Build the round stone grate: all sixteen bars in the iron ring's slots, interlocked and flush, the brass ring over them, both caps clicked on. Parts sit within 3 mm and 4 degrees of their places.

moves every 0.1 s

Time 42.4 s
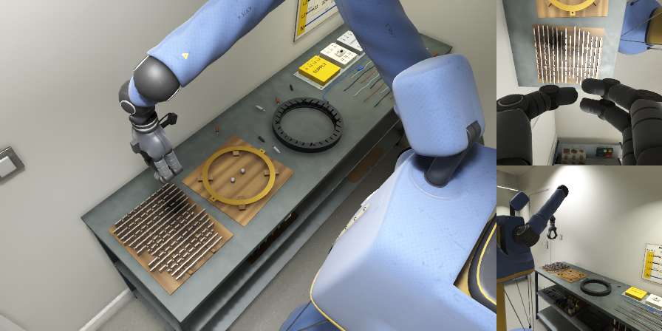C552 R441708406500600500573500432003t500486658i515512660m485512660e538581452

R501477498e498480500
R500478498e498480500
R500477498e498480500
R500478498e498481501
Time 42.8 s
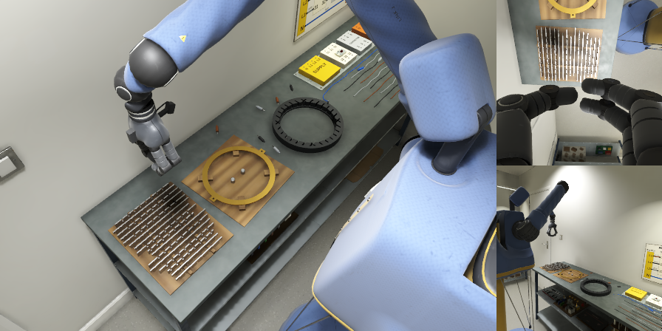C552 R441699406500600500573500432003t500486658i515512660m485512660e538572452

R500481499e497482501
R501486499e496485501
R501490498e496490501
hold
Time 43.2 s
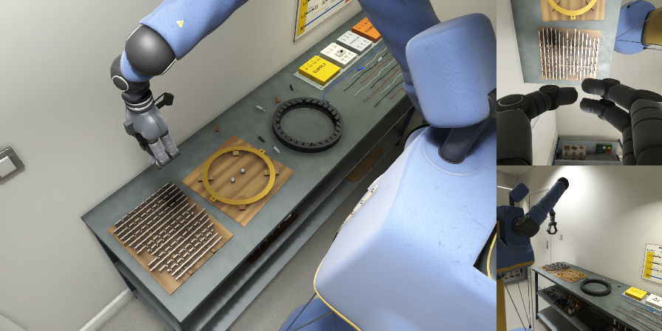C552 R441693406500600500573500432003t500486658i515512660m485512660e537565453

hold
R500498499
hold
hold
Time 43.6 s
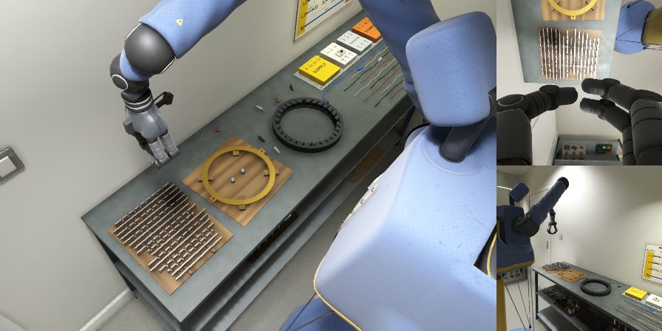C552 R441693406500600500573500432003t500486658i515512660m485512660e537565453

R500507498
R500517498
R500530499
R500540499
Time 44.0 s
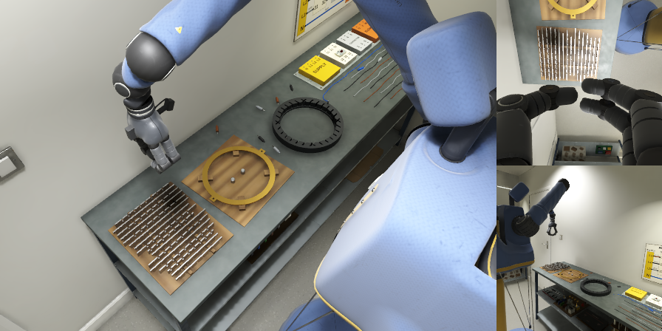C552 R441700406500600500573500432003t500486658i515512660m485512660e534569454

R500548499e478525507
R500551498e477526506
R501551498e477528506
R501551498500499501500e477531507
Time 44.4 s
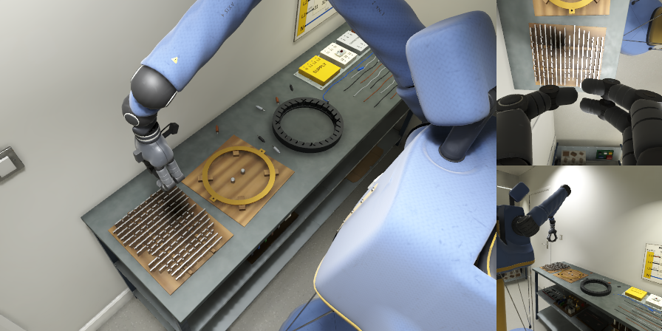C552 R441721406501600500573499432003t500486658i515512660m485512660e525579457

R501552499e477532506
R500552499e477533505
R500552499e477535504
R501551499e478536504
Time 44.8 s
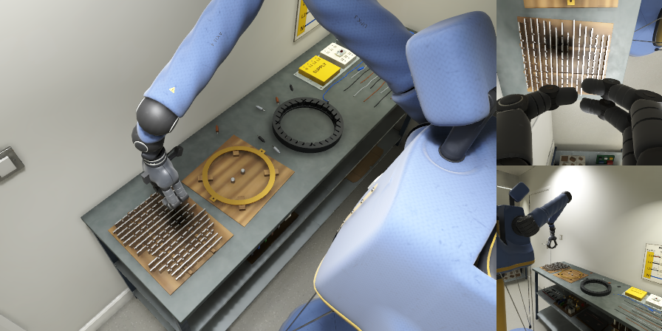C552 R440744406501600500574500432003t500486658i515512660m485512660e515593458

R501551499e479536503
R501551499e479537502
R501552499e480538502
R501551499e481541503
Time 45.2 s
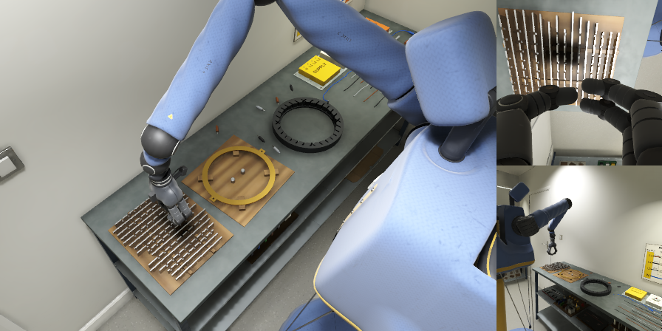C552 R440766406501600500574500432003t500486658i515512660m485512660e507607459

R500549498e484553515
R500544499e488564527
R501535500e493560528
R501524500e497544520
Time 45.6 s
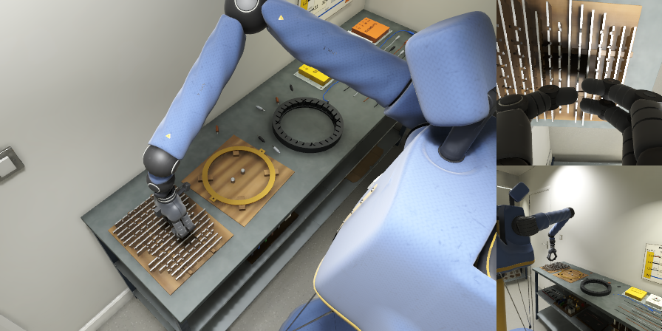C552 R440785406501600500574499432003t500486658i515512660m485512660e502630467

R502512499e499525511
hold
R500498498
hold
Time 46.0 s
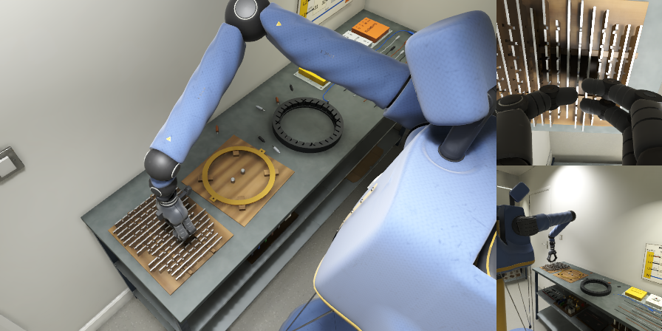C552 R441788406500600500574500432003t500486658i515512660m485512660e502636470

R500500499
R499503499
R498508499
R499515499501499501500
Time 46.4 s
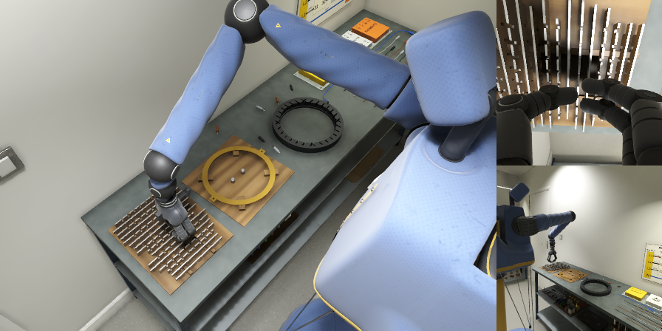C552 R440789406500600500573500432003t500486658i515512660m485512660e501637469

R499520499
R499518498
R500513498e498519503
R501507499e500515505
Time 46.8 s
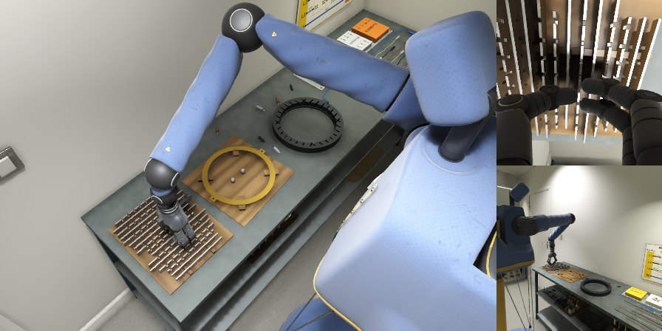C552 R440797406499600501574501433003t500486658i515512660m485512660e499644469

hold
hold
hold
R501505499
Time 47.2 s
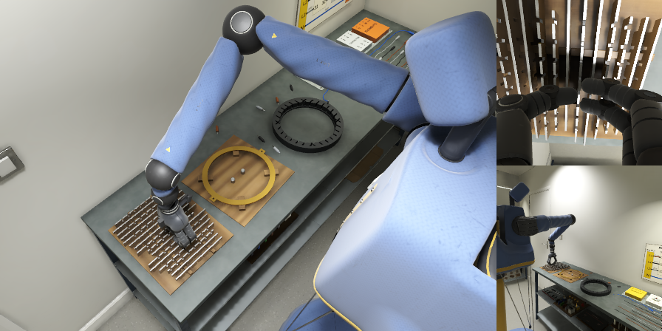C552 R440798406499600501574501433003t500486658i515512660m485512660e500645470

R501510499
R501512499499500500500
R500510499
R500508500e500512503
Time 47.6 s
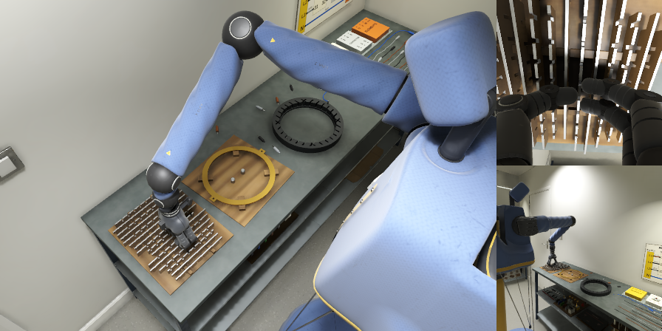C552 R440803406499600500574501433003t500486658i515512660m485512660e499649470

R501506499e500514503
Re501512505
hold
hold
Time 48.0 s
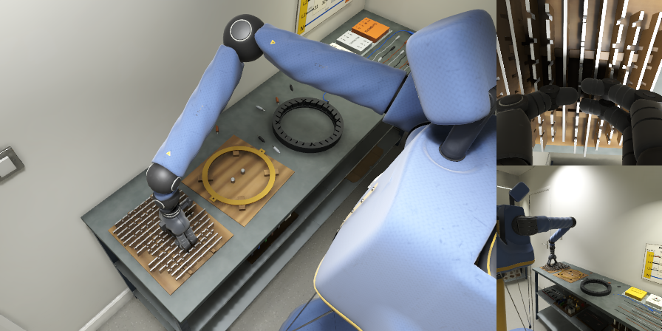C552 R440804406499600500574500433002t500487658i515511660m485511660e499652471

hold
Rt500503501i500497501m500497501
Rt500504501i500496501m500496501
Rt500504501i500496501m500496501
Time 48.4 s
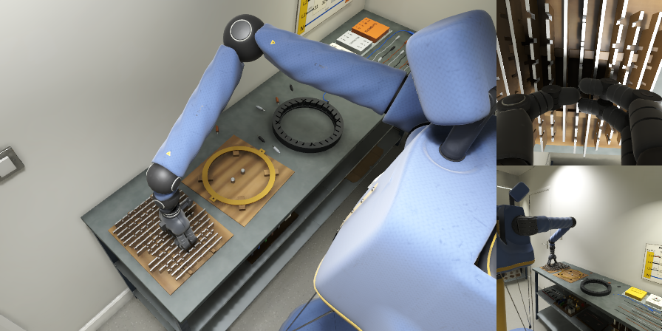C552 R440804406499600500574500433000t500489659i515509660m485509660e499652471

Rt500501500i500499500m500499500
Rt500503497i500497498m500497498
Rt500506495i500495496m500495496
Rt500507495
hold
